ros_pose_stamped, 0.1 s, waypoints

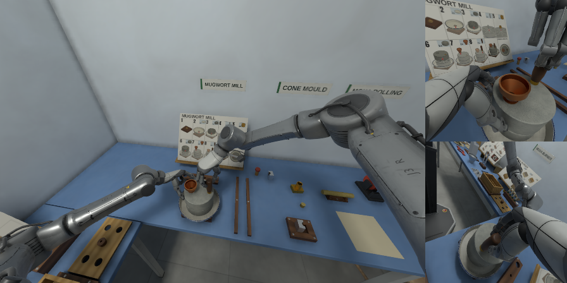R 534 97 204, -1 -1 -100, -53 85 -1, 19, tips 15 31 134, 26 68 135, 7 66 134, -11 46 60. L 553 201 109, -14 -60 -79, -96 26 -4, 82, tips 10 2 134, 25 -104 136, 6 -89 135, -11 -45 66. Base. Camera 143 16 715, 80 13 -59, 16 -99 0
right_pose: {position: {x: 0.5335, y: 0.0970, z: 0.2039}, orientation: {x: 0.276, y: -0.961, z: 0.006, w: 0.005}}
right_gripper: {position: 0.0194}
right_thumb: {thumb_x: 0.0154, thumb_y: 0.0312, thumb_z: 0.1337}
right_index: {index_x: 0.0256, index_y: 0.0678, index_z: 0.1351}
right_middle: {middle_x: 0.0069, middle_y: 0.0657, middle_z: 0.1341}
right_ring: {ring_x: -0.0110, ring_y: 0.0464, ring_z: 0.0602}
left_pose: {position: {x: 0.5526, y: 0.2007, z: 0.1093}, orientation: {x: 0.569, y: -0.756, z: 0.210, w: 0.248}}
left_gripper: {position: 0.0819}
left_thumb: {thumb_x: 0.0100, thumb_y: 0.0016, thumb_z: 0.1340}
left_index: {index_x: 0.0254, index_y: -0.1037, index_z: 0.1357}
left_middle: {middle_x: 0.0064, middle_y: -0.0893, middle_z: 0.1353}
left_ring: {ring_x: -0.0106, ring_y: -0.0447, ring_z: 0.0664}
base: {forward: 0.0000, left: 0.0000, turn_left: 0.000}

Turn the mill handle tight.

right_pose: {position: {x: 0.5334, y: 0.0971, z: 0.2040}, orientation: {x: 0.049, y: -0.999, z: 0.001, w: 0.002}}
right_gripper: {position: 0.0043}
right_thumb: {thumb_x: 0.0164, thumb_y: 0.0522, thumb_z: 0.1277}
right_index: {index_x: 0.0234, index_y: 0.0573, index_z: 0.1314}
right_middle: {middle_x: 0.0069, middle_y: 0.0611, middle_z: 0.1322}
right_ring: {ring_x: -0.0109, ring_y: 0.0456, ring_z: 0.0609}
left_pose: {position: {x: 0.5528, y: 0.2003, z: 0.1098}, orientation: {x: 0.569, y: -0.756, z: 0.208, w: 0.247}}
left_gripper: {position: 0.0669}
left_thumb: {thumb_x: 0.0080, thumb_y: -0.0054, thumb_z: 0.1340}
left_index: {index_x: 0.0255, index_y: -0.1007, index_z: 0.1366}
left_middle: {middle_x: 0.0066, middle_y: -0.0868, middle_z: 0.1350}
left_ring: {ring_x: -0.0106, ring_y: -0.0447, ring_z: 0.0663}
base: {forward: 0.0002, left: 0.0004, turn_left: 0.000}
